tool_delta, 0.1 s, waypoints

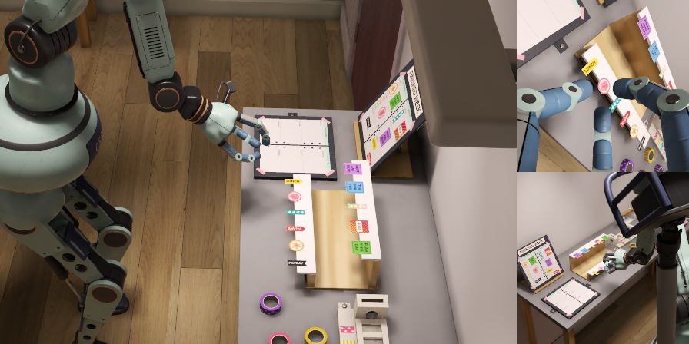R 46 1304 1396, 79 62 1, 32 -39 -86, 23, tips 0 -20 146, 17 9 147, -17 9 147. Base. Camera 1467, 3 70 71, 100 -4 0

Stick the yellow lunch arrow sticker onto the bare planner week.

R499499502501500498499t500500500i500500500m500500500 B500501500
